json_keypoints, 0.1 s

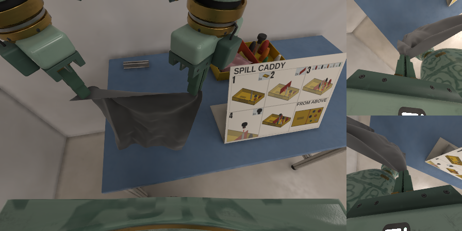R 325 -43 365, -1 6 -100, 73 -68 -5, 2. L 315 177 368, 2 -7 -100, -64 -77 5, 2. Base. Head 0 57. Camera 110 0 596, 54 0 -84, 0 -100 0
{"right": {"points": [326.7, -50.2, 485.1, 317.2, -35.7, 365.9, 333.1, -50.4, 364.8]}, "left": {"points": [312.9, 186.1, 487.9, 307.8, 168.6, 368.8, 322.1, 185.8, 367.7]}, "base": [0.0, 0.0, 0.000], "head": [-0.001, 0.998]}

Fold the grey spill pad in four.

{"right": {"points": [326.3, -50.7, 484.9, 317.5, -36.8, 365.7, 332.1, -50.4, 364.7]}, "left": {"points": [312.6, 186.6, 487.3, 307.6, 169.4, 368.1, 321.6, 186.1, 367.1]}}
